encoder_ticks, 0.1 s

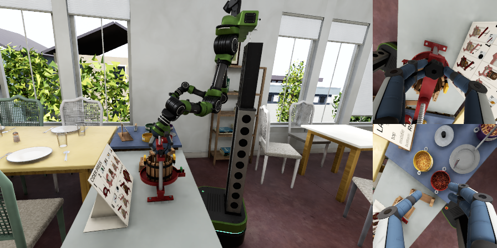R joints -7 -9 118 33 -66 120, 507 -115 1067, 35 2 -94, -48 -85 -20, 51, tips 0 -35 145, 12 34 147, -12 34 147. L joints 61 12 89 21 -68 147, 360 656 1003, -1 -2 -100, 87 50 -2, 29, tips 0 24 144, 12 -22 146, -12 -23 146. Torso joints 819. Base. Camera 120 1483 1386, 14 -95 -27, -99 -16 5
1968,1948,3392,2420,1301,3415,51,0,-35,145,12,34,147,-12,34,147,2745,2184,3058,2286,1279,3716,29,0,24,144,12,-22,146,-12,-23,146,819,0,0,2048

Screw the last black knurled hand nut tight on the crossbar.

1968,1948,3392,2420,1301,3415,51,0,-35,146,12,34,147,-12,34,147,2748,2185,3056,2288,1279,3713,14,0,-6,131,12,6,134,-12,3,135,819,0,0,2048
